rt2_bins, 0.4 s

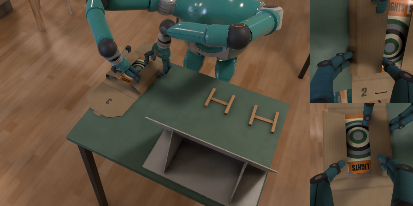R 443 -300 45, -37 15 -92, 26 96 5, 84, tips 0 -49 147, 12 48 148, -12 55 147. L 352 -200 24, 10 -19 -98, -27 -95 16, 71, tips 0 56 145, 12 -29 148, -12 -36 146. Base. Camera 1352 143 1075, -59 -21 -78, -33 95 0

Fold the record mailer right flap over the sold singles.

0 128 128 120 128 128 128 70 128 122 127 128 132 127 128 132 127 128 130 128 126 129 128 149 128 123 128 128 127 127 128 132 128 128 128 128
